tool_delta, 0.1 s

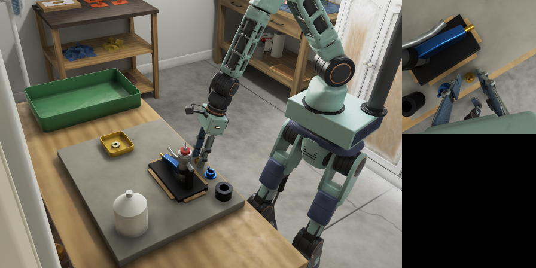R 29 802 1001, -25 97 -7, -29 0 96, 45. Base. Camera 1698, 3 58 82, 100 -4 0

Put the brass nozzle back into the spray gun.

R500500501500500500474 B500500500
